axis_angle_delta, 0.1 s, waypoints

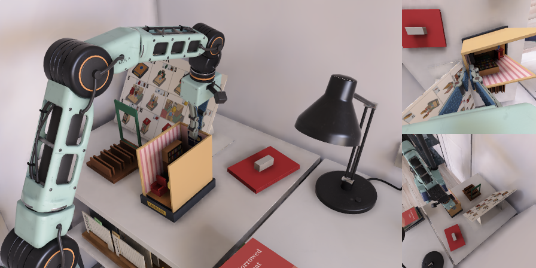R 523 173 180, -3 16 -99, -97 -24 0, 5. Base. Camera -19 -599 817, 48 67 -57, 80 -60 -3

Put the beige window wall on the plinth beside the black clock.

position: 0.0 0.0 0.0; rotation: 0.96 0.20 -0.21 0.1; gripper: 0.0
base: 0.0 0.0 0.0
